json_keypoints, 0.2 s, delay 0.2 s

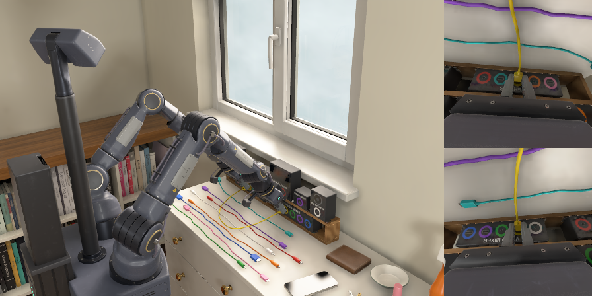R 645 -123 48, 55 0 -83, -1 100 0, 13. L 644 107 51, 55 0 -84, -1 100 0, 17. Base. Camera -311 -1281 927, 48 79 -39, 84 -54 -4
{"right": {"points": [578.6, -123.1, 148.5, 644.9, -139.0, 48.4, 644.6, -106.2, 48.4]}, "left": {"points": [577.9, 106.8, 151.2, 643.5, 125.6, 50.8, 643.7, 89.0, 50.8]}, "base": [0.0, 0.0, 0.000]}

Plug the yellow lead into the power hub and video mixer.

{"right": {"points": [577.0, -123.4, 148.6, 642.8, -146.8, 48.1, 642.4, -99.1, 48.1]}, "left": {"points": [576.2, 106.7, 152.3, 641.4, 132.9, 51.7, 641.7, 81.3, 51.6]}, "base": [-0.4, 0.0, 0.000]}
